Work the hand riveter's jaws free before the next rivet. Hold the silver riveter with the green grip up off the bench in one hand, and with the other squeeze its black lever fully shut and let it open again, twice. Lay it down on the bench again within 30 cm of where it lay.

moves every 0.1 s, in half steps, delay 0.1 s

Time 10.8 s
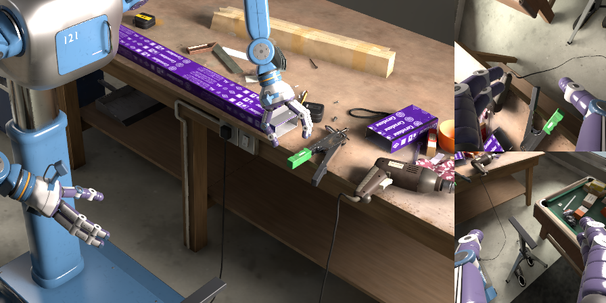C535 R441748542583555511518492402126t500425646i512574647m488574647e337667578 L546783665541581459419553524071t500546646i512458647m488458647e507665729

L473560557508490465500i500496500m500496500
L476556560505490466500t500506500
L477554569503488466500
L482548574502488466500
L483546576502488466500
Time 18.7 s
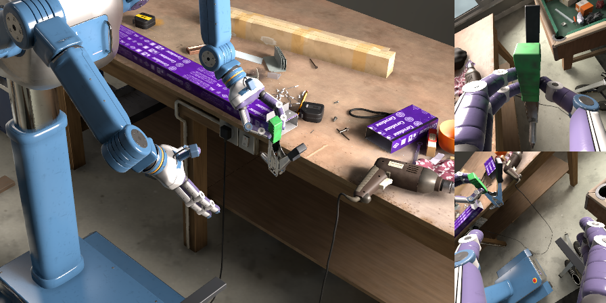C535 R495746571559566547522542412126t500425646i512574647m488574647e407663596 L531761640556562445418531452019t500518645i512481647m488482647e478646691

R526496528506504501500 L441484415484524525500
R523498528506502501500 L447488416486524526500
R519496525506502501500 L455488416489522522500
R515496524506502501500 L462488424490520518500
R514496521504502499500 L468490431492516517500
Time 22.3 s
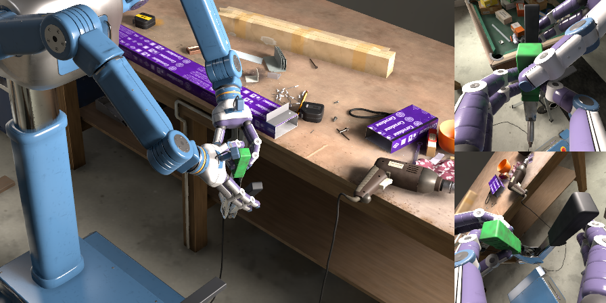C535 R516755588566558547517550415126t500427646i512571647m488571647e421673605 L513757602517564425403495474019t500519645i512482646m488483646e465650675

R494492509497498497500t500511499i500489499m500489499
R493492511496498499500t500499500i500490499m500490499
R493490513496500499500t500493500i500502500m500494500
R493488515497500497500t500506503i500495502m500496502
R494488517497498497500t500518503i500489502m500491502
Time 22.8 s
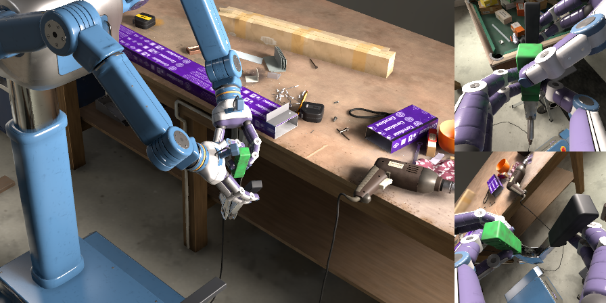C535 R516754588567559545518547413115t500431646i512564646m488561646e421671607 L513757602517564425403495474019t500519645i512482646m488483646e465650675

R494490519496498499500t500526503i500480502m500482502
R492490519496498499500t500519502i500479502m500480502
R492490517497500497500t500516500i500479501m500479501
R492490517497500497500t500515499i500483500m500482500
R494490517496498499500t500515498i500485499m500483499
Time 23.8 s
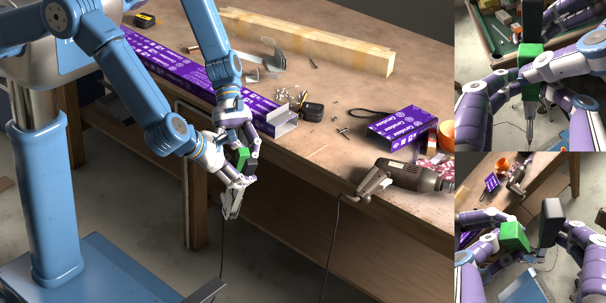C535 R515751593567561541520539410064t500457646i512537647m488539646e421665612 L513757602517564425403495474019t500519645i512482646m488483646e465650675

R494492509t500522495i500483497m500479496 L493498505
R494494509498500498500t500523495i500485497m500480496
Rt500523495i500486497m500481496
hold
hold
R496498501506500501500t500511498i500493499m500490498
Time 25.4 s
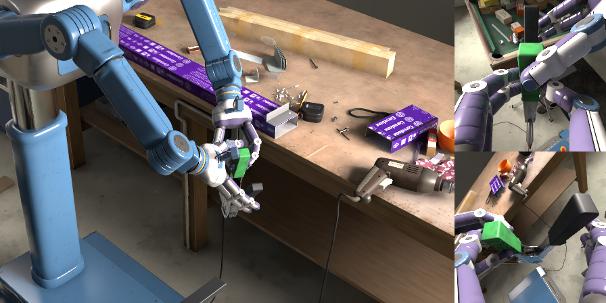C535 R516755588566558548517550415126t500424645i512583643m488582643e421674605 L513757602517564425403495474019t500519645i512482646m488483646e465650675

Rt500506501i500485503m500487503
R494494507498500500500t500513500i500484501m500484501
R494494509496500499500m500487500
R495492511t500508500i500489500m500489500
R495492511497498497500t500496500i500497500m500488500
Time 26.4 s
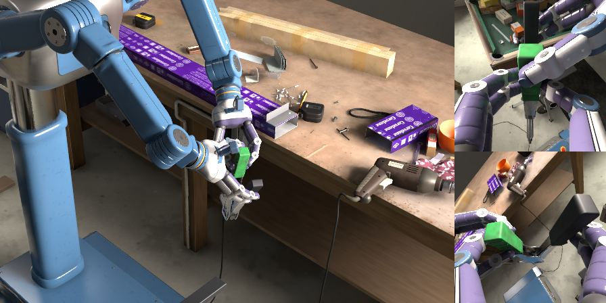C535 R516754589567560545518545413103t500439648i512560647m488559647e421669608 L513758602517564425404495474019t500519645i512482646m488483646e465650675

R494490517497498497500t500516500i500481500m500481500
R494490517496498499500t500515499i500484499m500483499
R494490517496500499500t500515498i500485499m500483499
R492490517497500497500t500517497i500485498m500482498
R493490515497498497500t500518497i500483498m500481498
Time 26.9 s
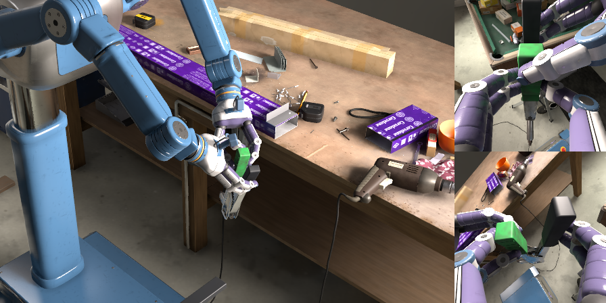C535 R515752591567561543519542411077t500452647i512546647m488546647e421666611 L513757602517564425404495474019t500519645i512482646m488483646e465650675

R493492513496498499500t500518497i500483498m500480497
R493492511496500499500t500519497i500483498m500479497
R493492511497500497500t500521496i500483498m500479497
R494494509497498497500t500522496i500484498m500479497
R494494509t500522495i500485497m500480496
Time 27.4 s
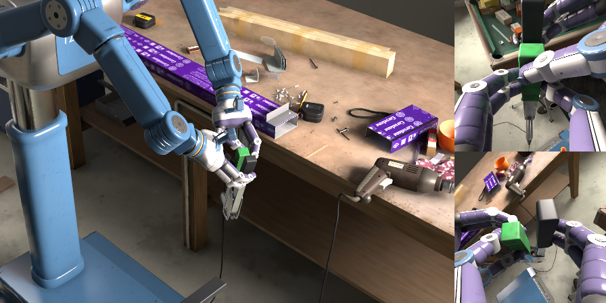C535 R515751593568561541520538410057t500460646i512533646m488535646e421664613 L513757602517564425403495474019t500520645i512483646m488483646e465650675

R494494507t500523495i500486497m500481496 Lt500472486i500521491m500520491
hold
hold
R496498501506500501500t500512499i500493499m500490499
R497504495510500502500t500499500i500499500m500499500
R497510487512500503500t500498500i500502500m500502500
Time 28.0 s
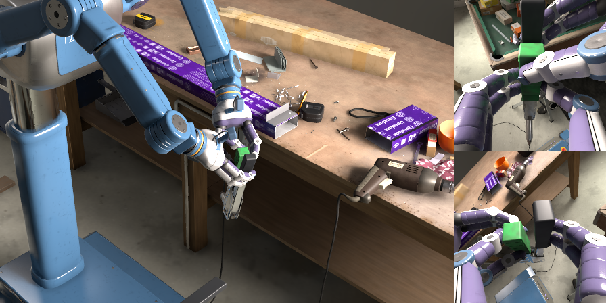C535 R515751593567561542519540410057t500459646i512532646m488534646e421666611 L513757602517564425404495474019t500519645i512483646m488483646e465650675

R498514481514502503500t500498500i500504500m500504500
R497514485514502503500t500497500i500510500m500509500
R493510492512500501500t500489500i500522499m500521499
R494504499t500479499i500533497m500534497
Rt500482499i500530496m500530496
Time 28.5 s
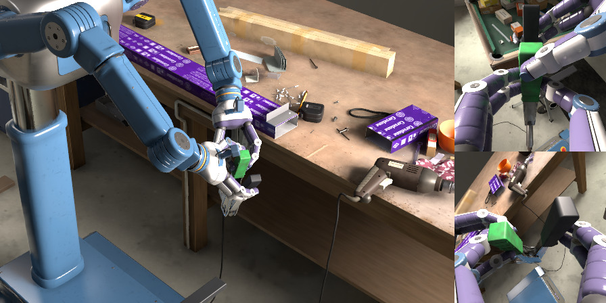C535 R516755588566558548518550415105t500435644i512558646m488557647e421674605 L513758602517564425404495474019t500519645i512482646m488483646e465650675

R494496507500500500500t500492501i500520497m500521496
R494496509t500500501i500504500m500503500
Rt500502502i500494503m500495503
R492494507t500502501i500491503m500492503
R480484498i500495502m500495502
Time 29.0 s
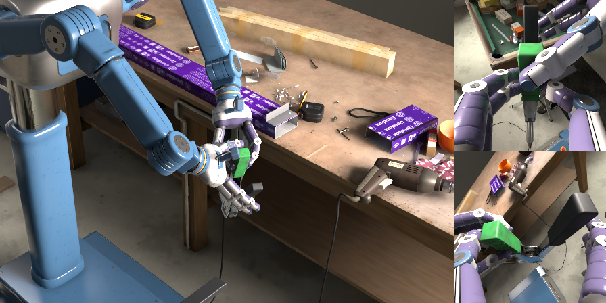C535 R516755588566558548517550415126t500424645i512578645m488578645e421674605 L513758602517564425404495474019t500519645i512482646m488483646e465650675

R466472488
R452462475
R444458467 L492496507
R436460457 L496498526501498496500
R433466452500500500500 L503500550502492492500
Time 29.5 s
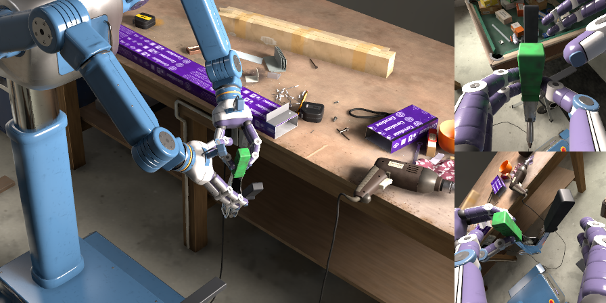C535 R506748581566558548518550415126t500425646i512574647m488574646e412666600 L513758603517564425404495474019t500519645i512482646m488483646e465649676

R437468453 L513500571503488486500
R442472458 L520502584506486483500
R449478464 L531504593509482479500
R457480470 L538504595512478476500
R464482476 L547506594514478474500
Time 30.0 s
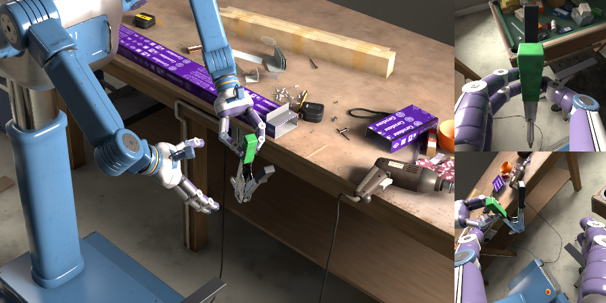C535 R491741568566557548518550415126t500425646i512574647m488574646e401662592 L521759623536564432408511462019t500519645i512482646m488483646e472645686

R471486481 L551508591516478473500
R481492492 L556512590516478473500
L558516589519480471500
R497496503 L561520587521484472500
R497496503 L560524589521486472500
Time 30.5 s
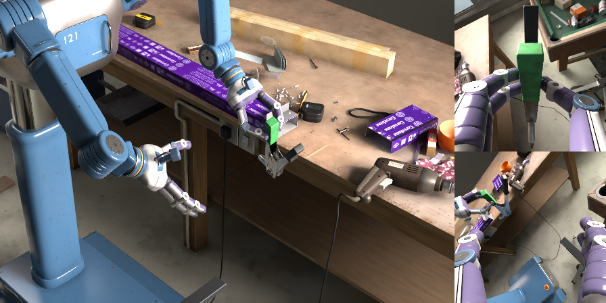C535 R487740564566558548518550415126t500425646i512574647m488574646e398661590 L536763646562560450422538450019t500519645i512482646m488483646e489649700

L558530591521490472500
L554534590523494472500
L551538593523498472500
L546544596520502474500
L540548597518506475500
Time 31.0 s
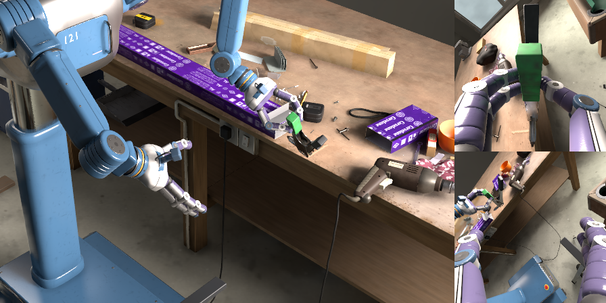C535 R487740564566558548518550415126t500425646i512574647m488574646e398661590 L551772669577552463437564456019t500519645i512482646m488483646e509668724

L536550598518510475500
L527552598517512477500
L521554599517514477500
L515556591515516479500
L509556580513518478500
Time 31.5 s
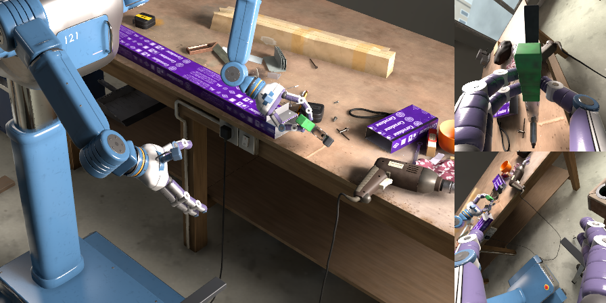C535 R487739564566558548518550415126t500425646i512574647m488574646e398661590 L560788692583540461448581472019t500519645i512482646m488483646e512692753

L502556556513514476500
L495552530514510474500
L489546506514504474500
L487538495514500474500i500523490m500520492
L487536495513500476500
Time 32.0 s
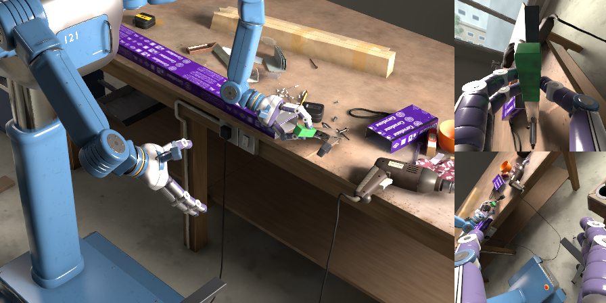C535 R487740564566558548517550415126t500425646i512574647m488574646e398661591 L561803701586527457464592487019t500519645i512482647m488483646e516708732

L488536499512500476500
L490532500511500478500
L492532500511500480500
L496528499510498482500
L496526499508498483500
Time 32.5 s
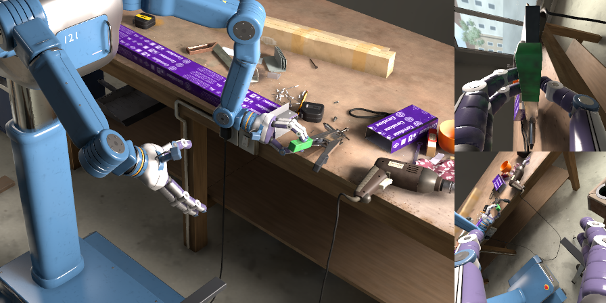C535 R487739564566558548517550415126t500425646i512574647m488574646e398661591 L559812701590514459483599497019t500519645i512482646m488483646e512726715

L494524501507500485500
L493522503507500485500
L495520503507500487500
L497518503505500489500
L498514502504500491500
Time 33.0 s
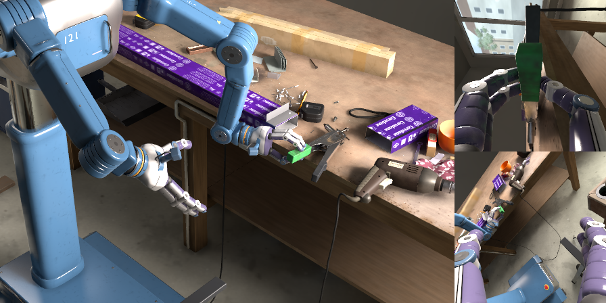C535 R487739564566558548518550415126t500425646i512574647m488574646e398661590 L558819700591505460496600503019t500519645i512482646m488483646e507738711

L498512502504500493500
L498508502503500495500
L497506503501500494500
L497502503501500496500
hold
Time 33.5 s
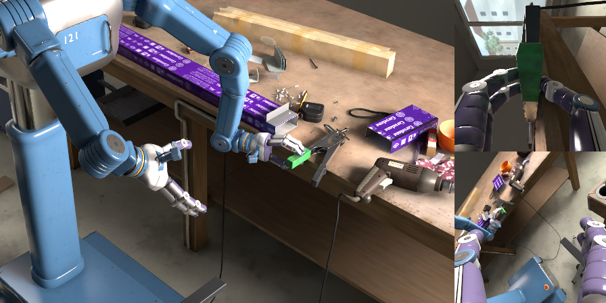C535 R487739564566558548518550415126t500425646i512574647m488574646e398661590 L558822700592500460503600506019t500519645i512482646m488483646e504743710

hold
Lt500486495i500512496m500511497
Lt500500499i500501500m500501500
Lt500502500i500498500m500498500
Lt500504500i500496500m500496500
Lt500509500i500489500m500488500
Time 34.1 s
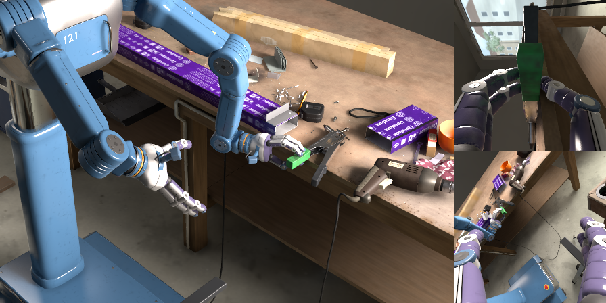C535 R487739564566558548518550415126t500425646i512574647m488574646e398661590 L558822700592500460503600506024t500522645i512480647m488482647e504743710

Lt500522500i500479500m500478500
Lt500518500i500483500m500482500
Lt500511500
hold
hold
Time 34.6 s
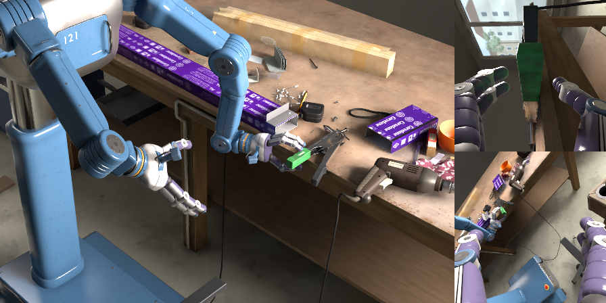C535 R487739564566558548518550415126t500425646i512574647m488574646e398661590 L558822700592500460503600506062t500541645i512461647m488461647e504743710

L489496506502498502500
L471492510504496509500
L452488514507496516500
L435482516510498521500
L427476515509502523500
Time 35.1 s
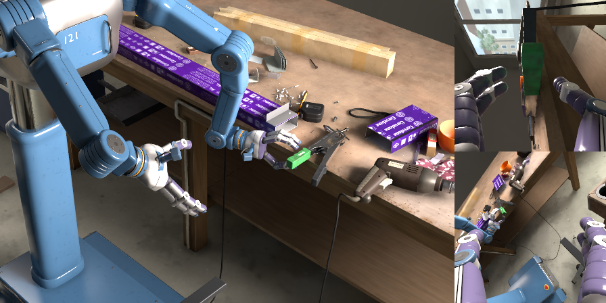C535 R487739564566558548518550415126t500425646i512574647m488574646e398661590 L551821702592510462494599510063t500541645i512461647m488461647e507736709

L424470512510504521500
L428470509508506518500
L437472506508508518500
L446476504507508516500
L458482505504506511500
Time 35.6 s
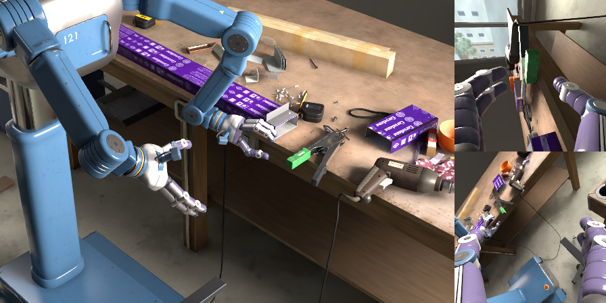C535 R487739564566558548518550415126t500425646i512574647m488574646e398661590 L533814704587530461476595519063t500541645i512461647m488461647e513724715

L470488504503504507500
L487494503
hold
hold
hold
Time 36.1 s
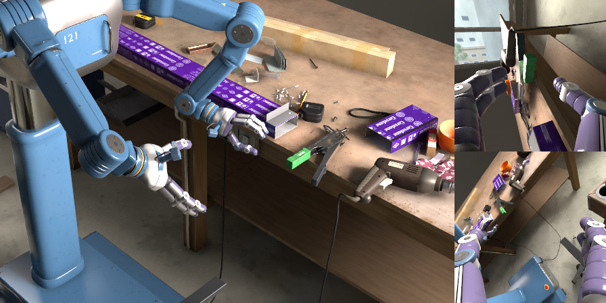C535 R487739564566558548518550415126t500425646i512574647m488574646e398661590 L528813704585534459472594521063t500541645i512461647m488461647e513723717

hold
hold
L500500502
L502500502
hold
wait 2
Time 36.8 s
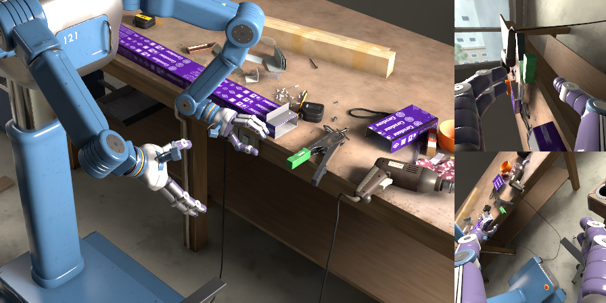C535 R487739564566558548518550415126t500425646i512574647m488574646e398661590 L529813704585534459472594521063t500541645i512461647m488461647e513723717

hold
hold
hold
hold
hold
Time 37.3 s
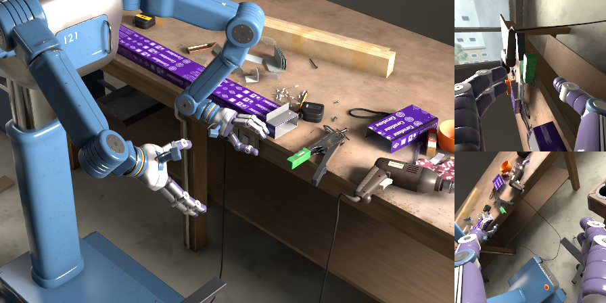C535 R487739564566558548518550415126t500425646i512574647m488574646e398661590 L529813704585534459472594521063t500541645i512461647m488461647e513723717

hold
hold
hold
hold
hold
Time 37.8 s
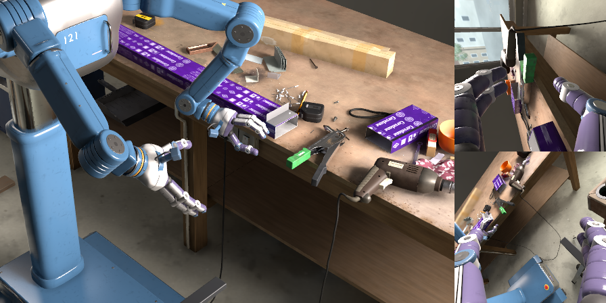C535 R487739564566558548518550415126t500425646i512574647m488574646e398661590 L529813704585534459472594521063t500541645i512461647m488461647e513723717

done
